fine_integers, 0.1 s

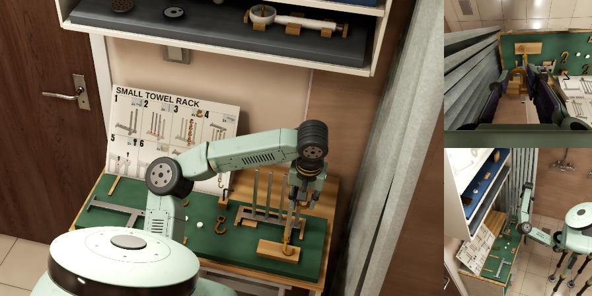R 615 -271 284, 14 -1 -99, 6 100 0, 33. Base. Camera -354 -265 1375, 71 15 -69, 22 -97 1
61496,-27115,28389,905,30012,-53,3287,0,0,0

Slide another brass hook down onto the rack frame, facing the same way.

62025,-25496,28189,422,30036,21,10,-13,1,0
